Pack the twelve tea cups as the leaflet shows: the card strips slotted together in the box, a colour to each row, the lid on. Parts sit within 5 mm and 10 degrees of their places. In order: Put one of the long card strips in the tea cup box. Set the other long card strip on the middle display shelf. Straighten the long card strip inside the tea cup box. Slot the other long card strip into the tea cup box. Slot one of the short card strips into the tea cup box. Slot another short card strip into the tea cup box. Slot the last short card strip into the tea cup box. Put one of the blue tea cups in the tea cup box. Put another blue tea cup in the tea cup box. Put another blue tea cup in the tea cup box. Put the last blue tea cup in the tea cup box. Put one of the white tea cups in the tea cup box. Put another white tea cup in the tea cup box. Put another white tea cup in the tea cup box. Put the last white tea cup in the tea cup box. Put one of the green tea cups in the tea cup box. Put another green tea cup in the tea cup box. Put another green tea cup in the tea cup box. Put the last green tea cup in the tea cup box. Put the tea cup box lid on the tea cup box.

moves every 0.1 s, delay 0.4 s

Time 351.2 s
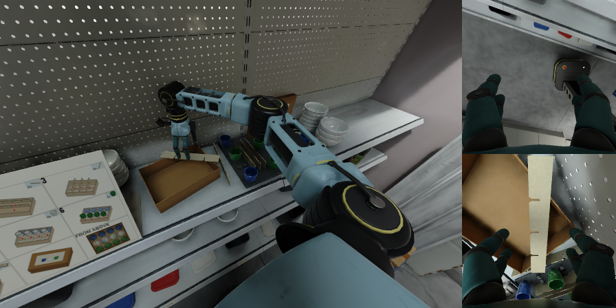C543 R453605370500600504507496600089t518448631i519553632m481553631r481446632e524552337 L370606208500600500574500567112t519566631i519434631m481434631r481566631e407564142 E458543

R477505483538501497500t500512500i500489500m500488500r500511500
R479510484538501497500t500512500i500488500m500488500r500511500
R484517487536500497500t500512500i500488500m500488500r500512500
R488522489532500497500t500505500i500487500m500487500r500513500
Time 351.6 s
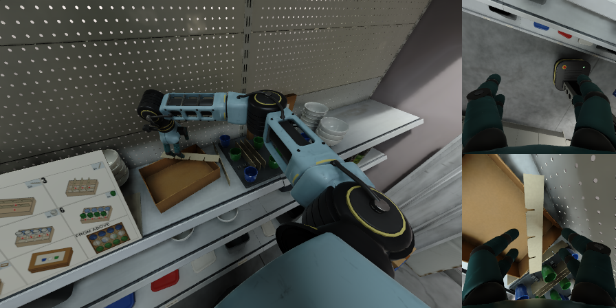C543 R447602367505592539508461592060t518464631i519540631m481539631r481458632e521549337 L370606208500600500574500567112t519566631i519434631m481434631r481566631e407564142 E458543

R494525493522500498500t500505500i500492500m500494500r500513500
R498523496i500494500m500494500r500507500
R500516499t500501500i500497499m500497499r500503499
Rt500505498i500490497m500490497r500508497
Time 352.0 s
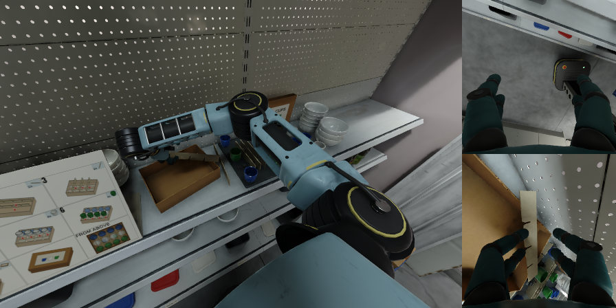C543 R441604363509568572507427568032t518479631i519527632m481526631r481471632e510549332 L370606208500600500574500567112t519566631i519434631m481434631r481566631e407564142 E458543

Rt500501500i500498500m500499500r500502500
R502501499r500501500
Rt500498501
hold
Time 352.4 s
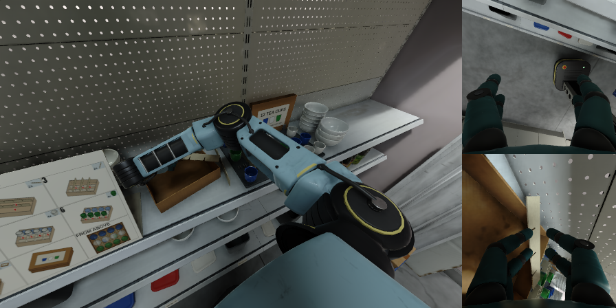C543 R439611362510553584506415553019t518483631i519518631m481517631r481482632e504554329 L370606208500600500574500567112t519566631i519434631m481434631r481566631e407564142 E458543

R502501501
R501506502
R500511504
R500515506500500501500
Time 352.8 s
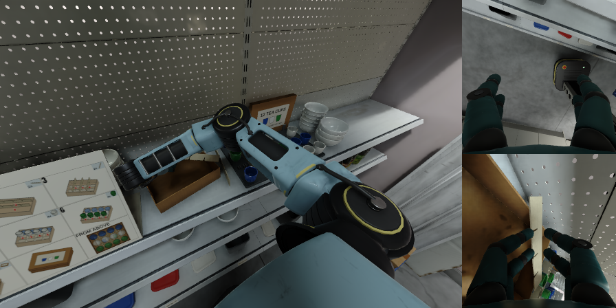C543 R438612362510553584506415553015t518485631i519515631m481515631r481485631e503554329 L370606208500600500574500567112t519566631i519434631m481434631r481566631e407564142 E458543

R501516509
R502514513
R503511515
R503507515
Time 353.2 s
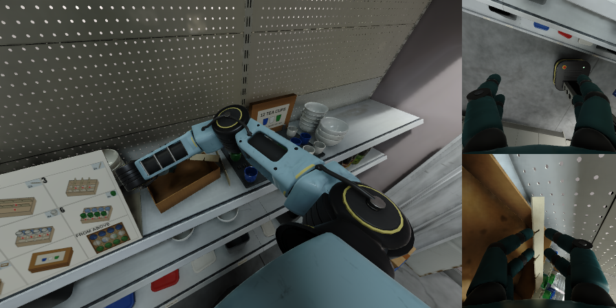C543 R438614362510553584506415553016t518484631i519516631m481516631r481484631e503555328 L370606208500600500574500567112t519566631i519434631m481434631r481566631e407564142 E458543

R503505513
hold
hold
hold
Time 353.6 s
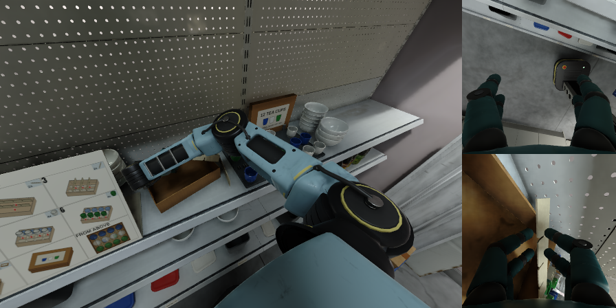C543 R438619366510553584506415553016t518484631i519516631m481516631r481484631e503558328 L370606208500600500574500567112t519566631i519434631m481434631r481566631e407564142 E458543

hold
Rt500505500i500494500m500495500r500505500
hold
Rt500505500i500494500m500495500
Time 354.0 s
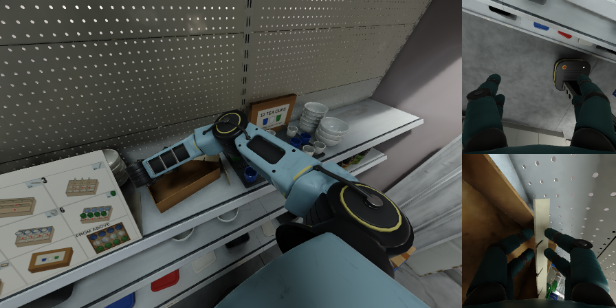C543 R439620369510553584506415553016t518484631i519516631m481516631r481484631e503559328 L370606208500600500574500567112t519566631i519434631m481434631r481566631e407564142 E458543

Rt500505500i500494500m500495500r500505500
Rt500505500i500499500m500495500r500505500
Rt500501500m500499500r500505500
Rt500503498i500493497m500495497r500504498
Rt500507497i500486494m500488495r500509496
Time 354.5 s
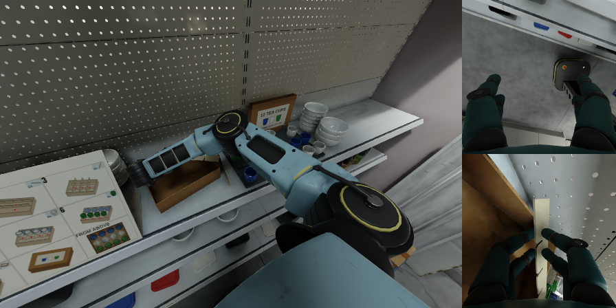C543 R439620369510553584506415553006t518489631i519511632m481511631r481489631e503559328 L370606208500600500574500567112t519566631i519434631m481434631r481566631e407564142 E458543

Rt500510495i500481491m500482491r500514492
Rt500510495i500481491
hold
Ri500483492
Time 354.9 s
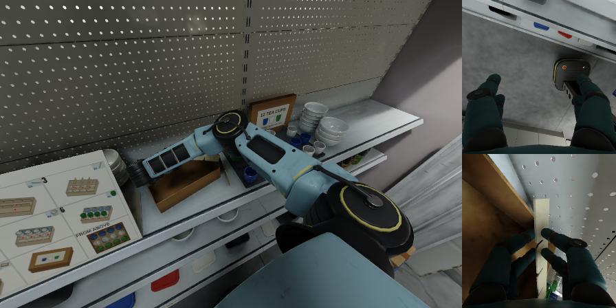C543 R439620369510553584506415553003t518491631i519510632m481510631r481492631e503559328 L370606208500600500574500567112t519566631i519434631m481434631r481566631e407564142 E458543

R502499500
R502491500
R502480500
R502466500
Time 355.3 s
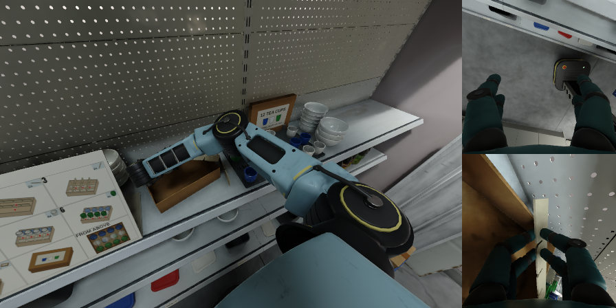C543 R438619369510553584506415552000t518493630i519509631m481509631r481493630e503559328 L370606208500600500574500567112t519566631i519434631m481434631r481566631e407564142 E458543

R502454499500500500500
R503442496
R506438488
R513448471
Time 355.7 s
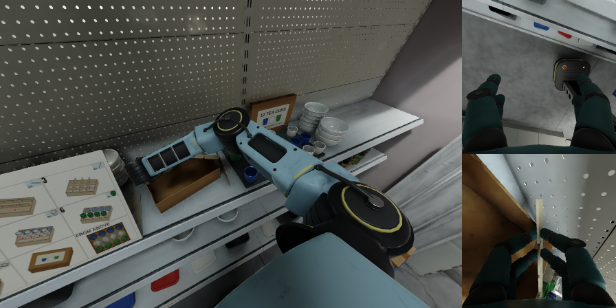C543 R439616369509553584506415553000t518494629i519508631m481508631r481494629e504557329 L370606208500600500574500567112t519566631i519434631m481434631r481566631e407564142 E458543

R519464456500502500500t500507497i500482491m500484492r500511495
R522480451498507500500e499481496
R520490454496514500500e488481489
R516496465493524501500e479480482
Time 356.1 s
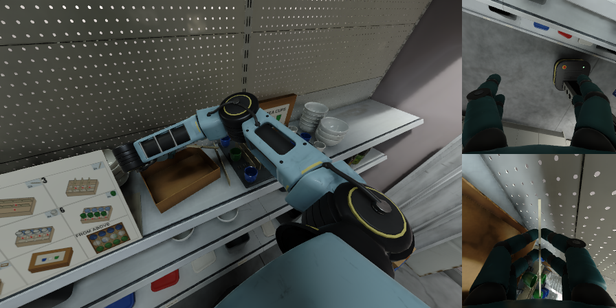C543 R439599367509553584506415553000t518494629i519508631m481508631r481494629e507549330 L370606208500600500574500567112t519566631i519434631m481434631r481566631e407564142 E458543

R512498475490532502500e472482477
R510499482489537504500e472483475
R510498486489538505500e475484475
R511498488490538507500e481488480
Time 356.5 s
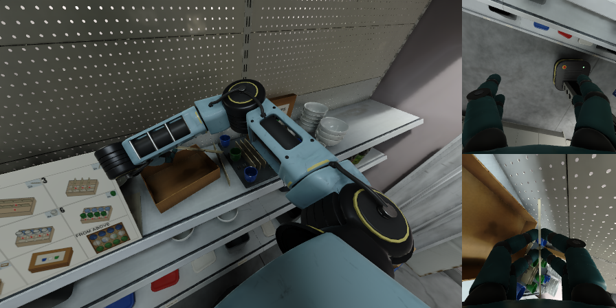C543 R445592353515555582511417554000t518494629i519508631m481508631r481494629e508542330 L370606208500600500574500567112t519566631i519434631m481434631r481566631e407564142 E458543

R513498491490538508500e486492485
R515498494491539509500e493498493
R516498499492539510500
R517498504493538511500
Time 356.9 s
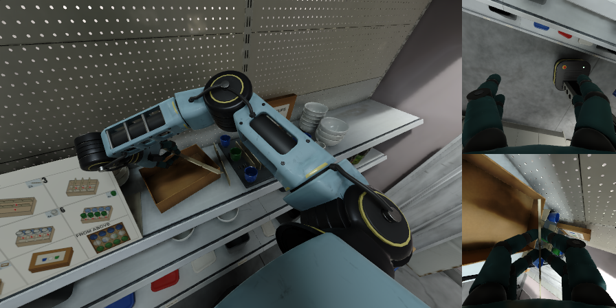C543 R449592347541565564535424555000t518494629i519508631m481508631r481494629e501536323 L370606208500600500574500567112t519566631i519434631m481434631r481566631e407564142 E458543

R517499508494538511500
R516499511496538511500t500506498r500510496
R515499513497538511500
R514499515498538512500
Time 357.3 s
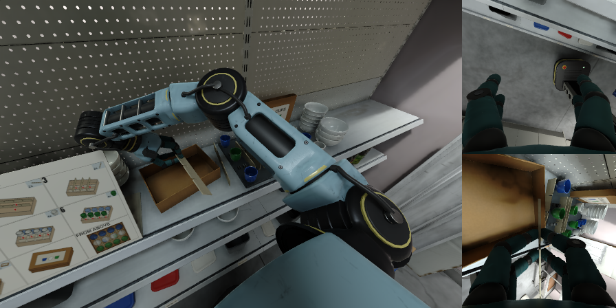C543 R453592344556575537563433541000t518494629i519508631m481508631r481494629e498534320 L370606208500600500574500567112t519566631i519434631m481434631r481566631e407564142 E458543

R514499515499538512500
R513499516501538512500
R513499516502538512500
R512499516503538512500
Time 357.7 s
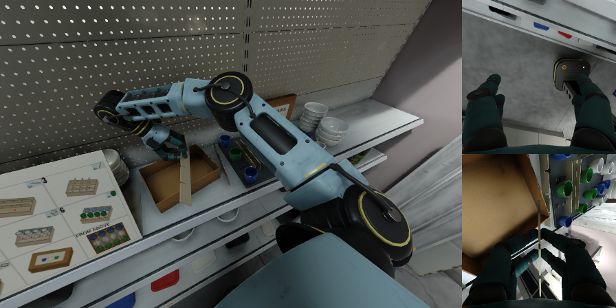C543 R458592347555583510582444513000t518494630i519508631m481508631r481494629e501537324 L370606208500600500574500567112t519566631i519434631m481434631r481566631e407564142 E458543

R512499515504538512500
R512499515506538511500
R512500515507538511500
R512500515508538510500
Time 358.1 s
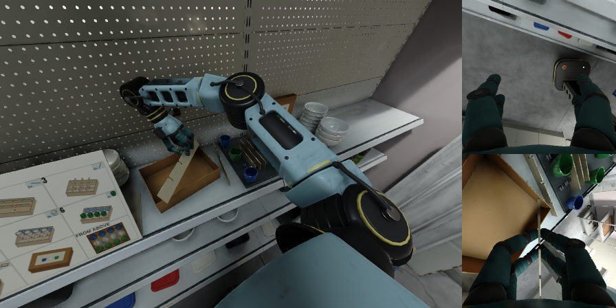C543 R461592352543589489587455477000t518494630i519507631m481508631r481494629e508538329 L370606208500600500574500567112t519566631i519434631m481434631r481566631e407564142 E458543

R512500515508538509500
R512501515509538508500
R511502514510538507500
R511503513511538506500
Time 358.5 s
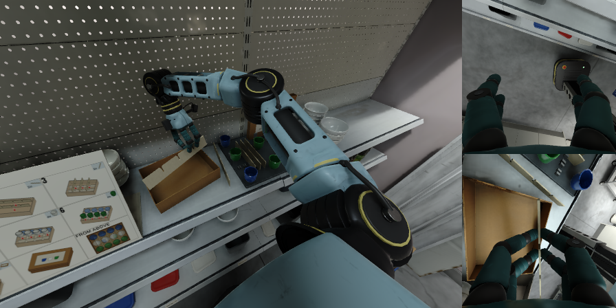C543 R463592356528594481576466445000t518494630i519507631m481508631r481494629e518537333 L370606208500600500574500567112t519566631i519434631m481434631r481566631e407564142 E458543

R510504513511538505500
R510507512512538504500
R509509511512536503500
R508515509510531502500
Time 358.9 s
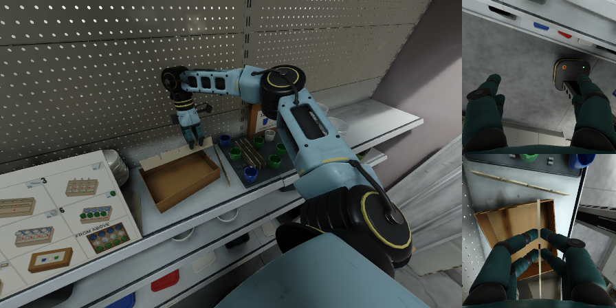C543 R466593361509598484545481413000t518493630i519507631m481508631r481494629e529536336 L370606208500600500574500567112t519566631i519434631m481434631r481566631e407564142 E458543

R507521507508525501500
R504525505
R503524503502508500500
R502517501
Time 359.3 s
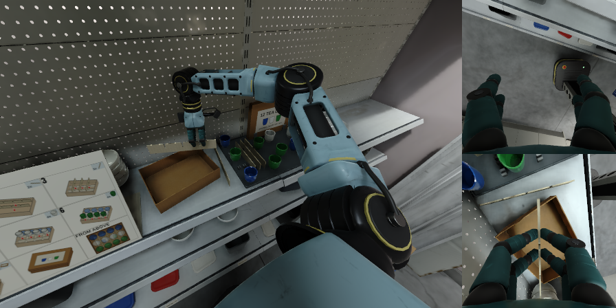C543 R468595365501600493511493401000t518493630i519507631m481508631r481494629e537535337 L370606208500600500574500567112t519566631i519434631m481434631r481566631e407564142 E458543

Ri500482490m500483491r500510496
hold
hold
hold
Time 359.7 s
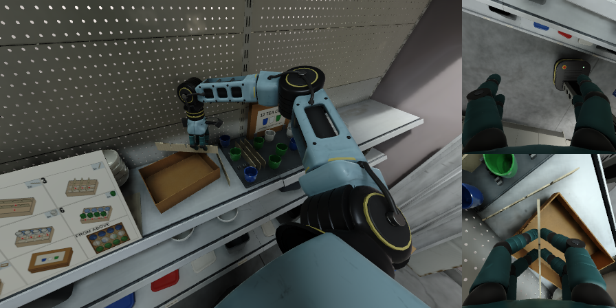C543 R470603367500600500490500401000t518493630i519507631m481508631r481494629e540537337 L370606208500600500574500567112t519566631i519434631m481434631r481566631e407564142 E458543

R501504499t500505498i500484491m500485492r500508496
R500507499501500500500t500504499i500486493m500488494r500506498
R500510499t500503500i500488494m500490495r500504499
R501510499t500502500i500490495m500491496r500503500
R501510499i500492496m500493496r500503499e497501500
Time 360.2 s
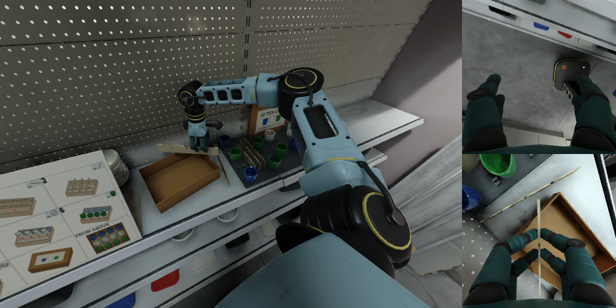C543 R470604367500600500489500401000t518493630i519507631m481508630r481494630e540538338 L370606208500600500574500567112t519566631i519434631m481434631r481566631e407564142 E458543

R502509499i500493497m500494498r500503499
R501508499t500503499i500494497m500495498
R501506499t500502499m500496498
R501505499
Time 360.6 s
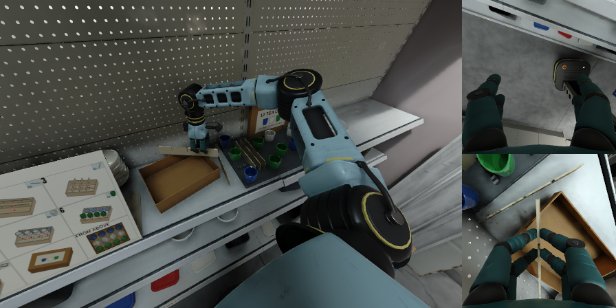C543 R470607367500600500489500401000t518492631i519507631m481507630r481492631e539539338 L370606208500600500574500567112t519566631i519434631m481434631r481566631e407564142 E458543

Ri500494498m500496498r500503499
Ri500495498
hold
hold
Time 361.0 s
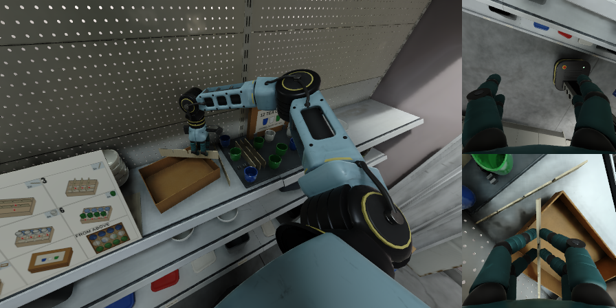C543 R469610367500600500489500401000t518492631i519507631m481507630r481491631e539539338 L370606208500600500574500567112t519566631i519434631m481434631r481566631e407564142 E458543

Rt500501499i500497499m500498499r500501499
Rt500499500i500499500m500501500r500501500
Rt500498500i500502500m500502500r500498500
Rt500497500i500504500m500503500r500496500
Rr500497500
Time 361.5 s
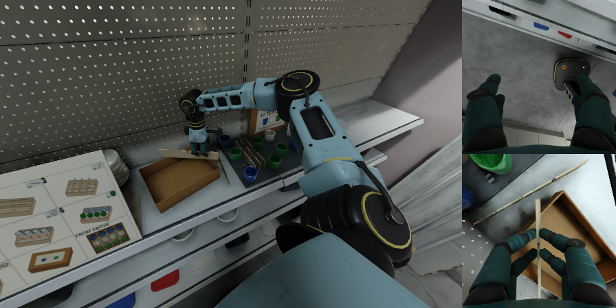C543 R469611367500600500489500401000t518491631i519507631m481507630r481491631e539539338 L370606208500600500574500567112t519566631i519434631m481434631r481566631e407564142 E458543

Ri500503500
Ri500502500m500502500
hold
Rm500501501
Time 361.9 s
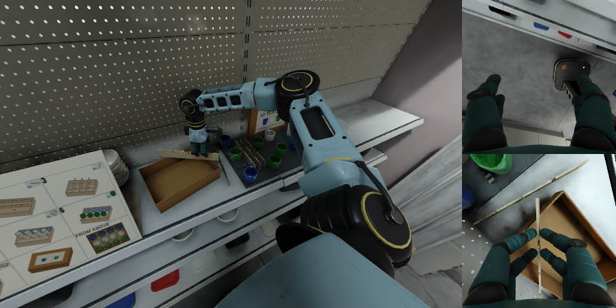C543 R470611367500600500489500401005t518489631i519510631m481510630r481489631e539539338 L370606208500600500574500567112t519566631i519434631m481434631r481566631e407564142 E458543

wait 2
Rt500505500i500495500m500495500r500505500
hold
Rt500505500i500495500m500495500r500505500
Rt500505500i500495500m500495500r500505500
Rt500503498i500494497m500494497r500505497
Rt500507496i500488494m500488494r500511494
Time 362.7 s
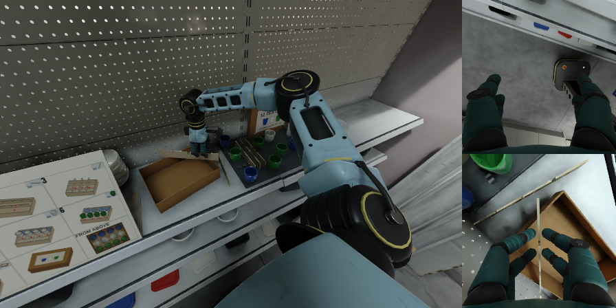C543 R469611367500600500489500401007t518489631i519511631m481511631r481489631e539539338 L370606208500600500574500567112t519566631i519434631m481434631r481566631e407564142 E458543

Rt500510494i500483490m500484490r500516491
Ri500485492m500485492r500515492
hold
Rt500509496
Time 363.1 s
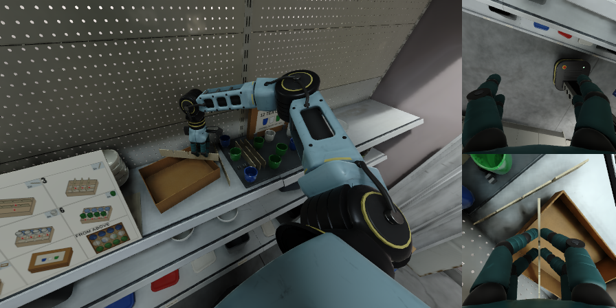C543 R469610367500600500489500401000t518493632i519508632m481508632r481492632e539539338 L370606208500600500574500567112t519566631i519434631m481434631r481566631e407564142 E458543

R501495500500499501500
R501488500500495501500
R498482500500487502500
R491479501500477502500
R483481502500468503500
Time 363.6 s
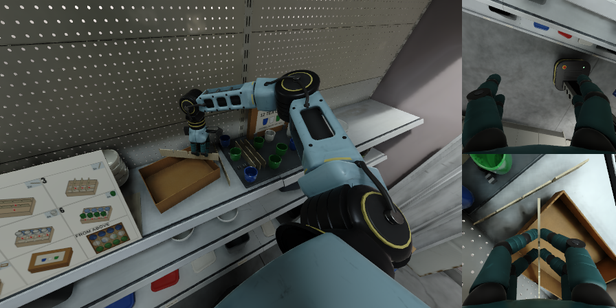C543 R469611367500600500489500401000t518493630i519507631m481507630r481493630e539539338 L370606208500600500574500567112t519566631i519434631m481434631r481566631e407564142 E458543

R476487504499463503500
R472493505499461504500
R470498505499460504500
R472502504499465504500
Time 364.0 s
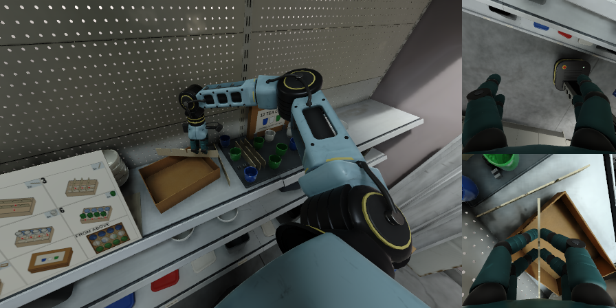C543 R468606367498600500500500400000t518493630i519507631m481507630r481493630e539538338 L370606208500600500574500567112t519566631i519434631m481434631r481566631e407564142 E458543

R478506503499473503500
R485508501500483502500
R493506500500491501500
hold
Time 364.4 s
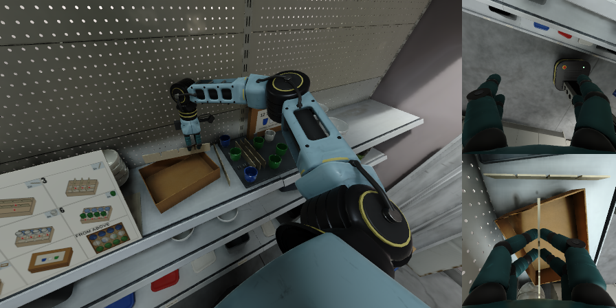C543 R461603369496600498535500406000t518493630i519507631m481507630r481493630e532540338 L370606208500600500574500567112t519566631i519434631m481434631r481566631e407564142 E458543

hold
hold
hold
R501506500501499501500
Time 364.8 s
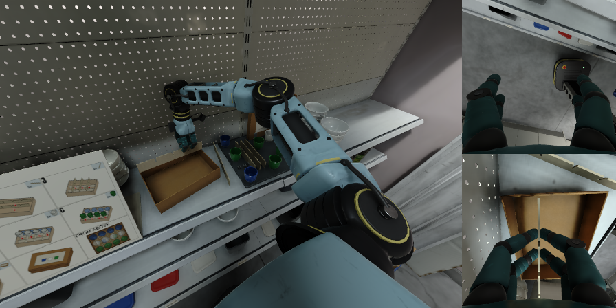C543 R454605369494600495561500421000t518493630i519507631m481507630r481493630e525542337 L370606208500600500574500567112t519566631i519434631m481434631r481566631e407564142 E458543

R500511500501498501500
R500515500
R500515500
R502514500
R503511500
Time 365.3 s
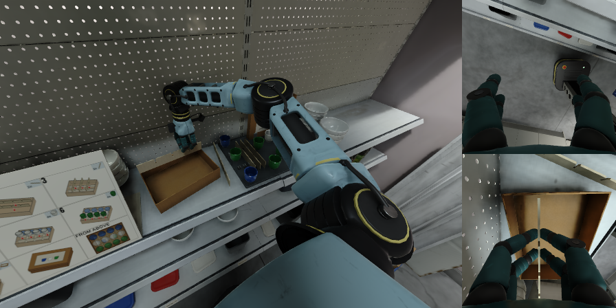C543 R453606370494600496562500422000t518493630i519507631m481507630r481493630e525543337 L370606208500600500574500567112t519566631i519434631m481434631r481566631e407564142 E458543

R505507502
R506504503
R505503502501500499500
R503503501
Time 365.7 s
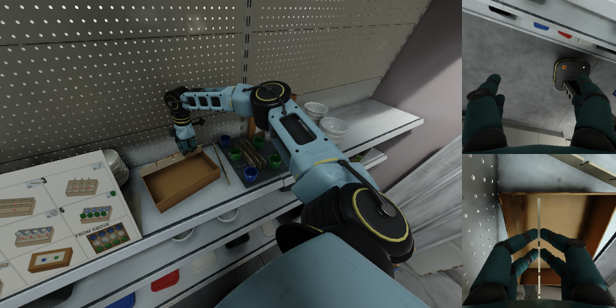C543 R453610370493600496564501423000t518493630i519507631m481507630r481493630e525545337 L370606208500600500574500567112t519566631i519434631m481434631r481566631e407564142 E458543

R501503499502500497500
R500504498503500496500
R500506498504500496500
R499508498503500496500
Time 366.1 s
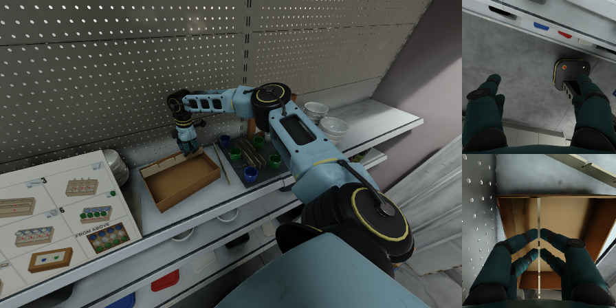C543 R454612370493600496563501423000t518493630i519507631m481507630r481493630e525546337 L370606208500600500574500567112t519566631i519434631m481434631r481566631e407564142 E458543

R500512498502500497500
R500517499
R501522500501500499500
R501525500e494508498
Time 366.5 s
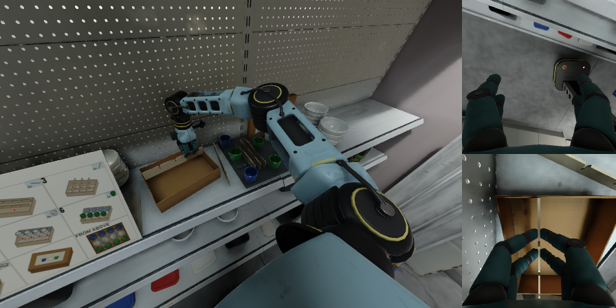C543 R454614370497600499563501423000t518493630i519507631m481507630r481493630e524546337 L370606208500600500574500567112t519566631i519434631m481434631r481566631e407564142 E458543

R502523499
R502519499
hold
hold
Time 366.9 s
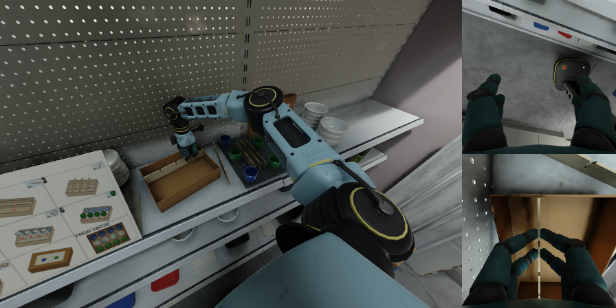C543 R454618370500600501563500423000t518493630i519507631m481507630r481493630e521548337 L370606208500600500574500567112t519566631i519434631m481434631r481566631e407564142 E458543

R501502500
hold
hold
hold
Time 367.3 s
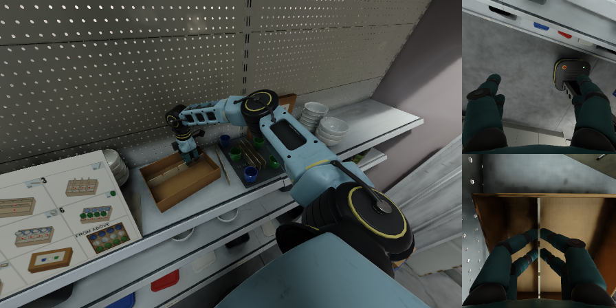C543 R454625370500600501564501423000t518493630i519507631m481507630r481493630e520550336 L370606208500600500574500567112t519566631i519434631m481434631r481566631e407564142 E458543

hold
Rt500507497i500488494m500489495r500511495
Rt500502499i500496498m500496498r500504498
Rt500499500i500501500m500501500r500499500
Rt500497500i500503500m500503500r500497500
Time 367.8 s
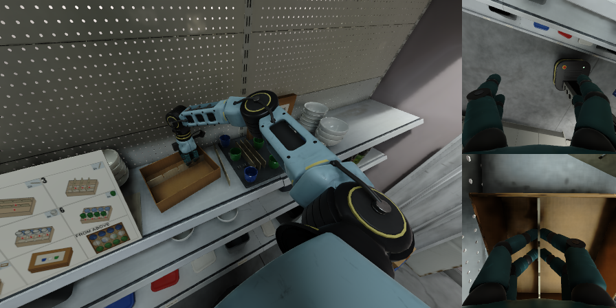C543 R454626370500600501564501423000t518493630i519507631m481507630r481493630e520550336 L370606208500600500574500567112t519566631i519434631m481434631r481566631e407564142 E458543

Rt500495500i500505500m500505500r500495500
Rt500494500i500506500m500506500r500494500
hold
R502499499
Ri500501500
hold
R501498500
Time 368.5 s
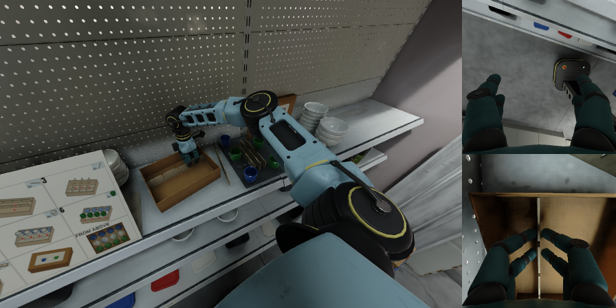C543 R454626370500600501564501423008t518488631i519512631m481512631r481488631e520550336 L370606208500600500574500567112t519566631i519434631m481434631r481566631e407564142 E458543

R501488500
R502477500500498500500
R504466500500490500500
R507461502500480500500
R514462506500471500500
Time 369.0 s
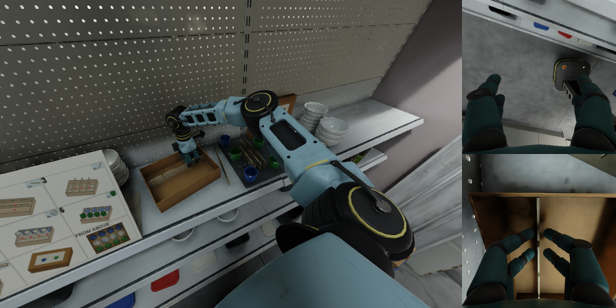C543 R454626370500600501564501423013t518485631i519515631m481515631r481485631e520550336 L370606208500600500574500567112t519566631i519434631m481434631r481566631e407564142 E458543

R522467511499465500500
R530475515499462500500
R535482518499461500500
R538489520500461500500
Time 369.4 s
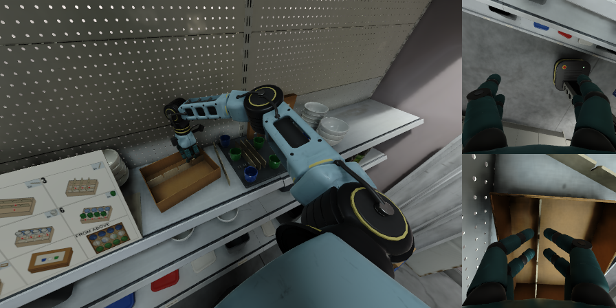C543 R454617370500600501570501429013t518485631i519515631m481515631r481485631e522546337 L370606208500600500574500567112t519566631i519434631m481434631r481566631e407564142 E458543

R540495521500461499500
R541499521500461499500
R540502520500461499500
R539507519500463499500
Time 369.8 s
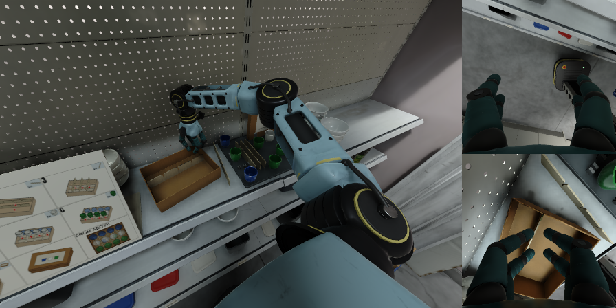C543 R462608374499600501592501461013t518485631i519515631m481515631r481485631e529543338 L370606208500600500574500567112t519566631i519434631m481434631r481566631e407564142 E458543

R535512518500467499500
R526518513500476500500
R515520507
R507516503
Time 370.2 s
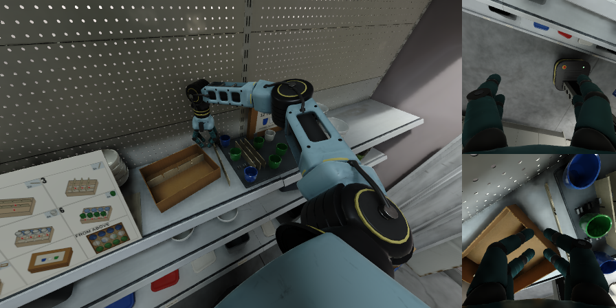C543 R474607381499600500600501503013t518485631i519515631m481515631r481485631e538544339 L370606208500600500574500567112t519566631i519434631m481434631r481566631e407564142 E458543

R503509500
hold
hold
hold
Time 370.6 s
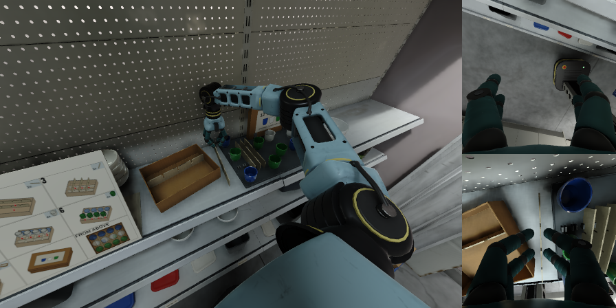C543 R482612386500600500595500532013t518485631i519515631m481515631r481485631e543547339 L370606208500600500574500567112t519566631i519434631m481434631r481566631e407564142 E458543

hold
R501509500
R501518499500501499500e493505501
R501526499e492508501
R500528499e491509501
